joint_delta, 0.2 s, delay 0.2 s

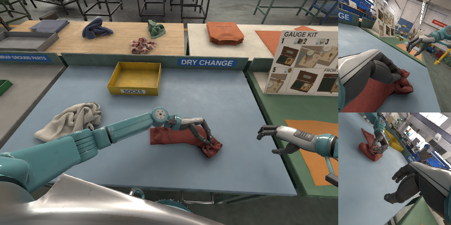R joints 51 76 -71 110 103 -27 -41, 432 -278 915, 13 16 -98, 58 79 21, 50, tips 15 14 125, 21 79 125, 4 80 125. L joints 36 21 -57 80 106 -39 -2, 406 -70 885, -50 -77 -39, -84 55 0, 0, tips 14 -37 125, 21 -50 125, 4 -48 126. Torso joints 347. Base. Head 15 53. Camera 126 20 1395, 58 16 -80, 26 -97 0

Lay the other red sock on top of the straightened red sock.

Rt500500500i500500500m500500500 L491495512488516492482500t502489497i499507497m500504498 B500500500 E499500
